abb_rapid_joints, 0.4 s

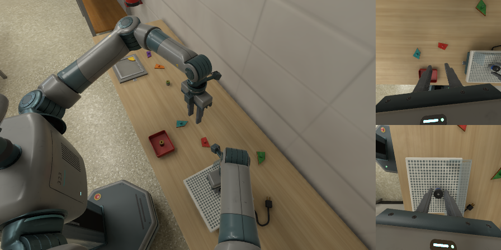R joints 115 33 -121 102 107 -71 150, 612 -194 142, 0 -1 -100, 100 0 0, 38. L joints 108 26 -95 94 -74 91 -95, 612 97 244, 0 0 -100, 30 -95 0, 42. Torso joints 670. Base. Camera 407 -345 902, 20 52 -83, 94 -35 1
T_ROB_R: MoveAbsJ [114.7,33.5,-120.9,101.5,107.2,-70.6,149.6], vmax, fine, tool0;
T_ROB_R: g_MoveTo 38.0;
T_ROB_L: MoveAbsJ [108.2,25.9,-95.4,94.4,-73.6,91.4,-94.8], vmax, fine, tool0;
T_ROB_L: g_MoveTo 41.9;
Set_torso [670.1];
Set_base [0.0,0.0,0.0];

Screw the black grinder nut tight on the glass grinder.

T_ROB_R: MoveAbsJ [111.3,35.2,-115.8,101.6,104.4,-73.9,100.8], vmax, fine, tool0;
T_ROB_L: MoveAbsJ [108.2,25.9,-95.4,94.4,-73.7,91.3,-94.7], vmax, fine, tool0;
